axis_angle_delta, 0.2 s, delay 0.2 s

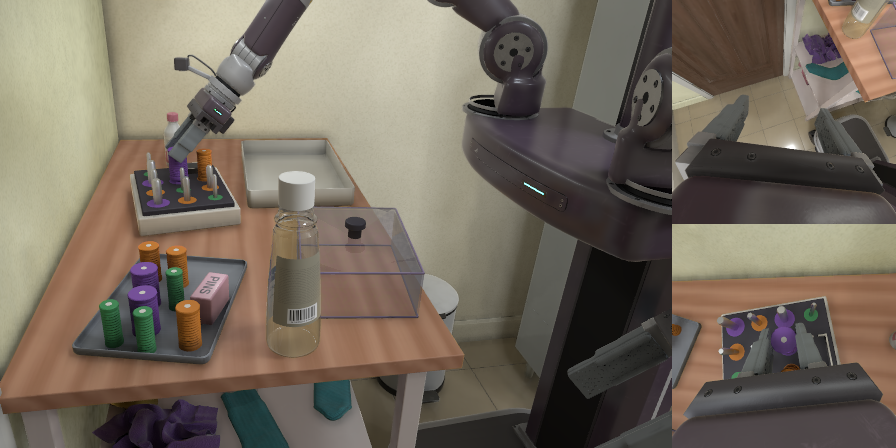R 614 -371 107, 65 10 -75, 14 -99 0, 34. L 294 402 131, 63 -27 -73, -50 -86 -11, 94. Camera 592 656 440, -25 -87 -43, -97 25 5

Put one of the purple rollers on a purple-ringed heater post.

right position: 0.0 0.0 -0.8; gripper: 2.9
left position: 0.0 0.0 0.0; rotation: 0.55 -0.81 -0.18 0.1
